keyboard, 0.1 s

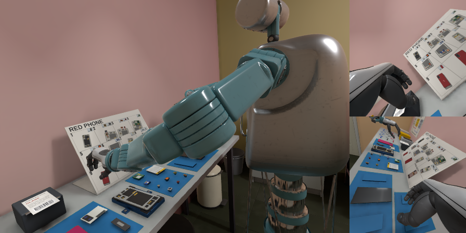R 37 308 1105, 21 96 -18, -93 14 -35, 35, tips 16 22 124, 21 72 126, 4 72 125. L -297 289 601, -51 79 34, 66 61 -44, 30, tips 15 -24 125, 21 -69 125, 4 -69 126. Base. Camera 433, -2 19 98, 100 9 0

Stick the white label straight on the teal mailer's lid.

R> x1 B 4 24 0.0
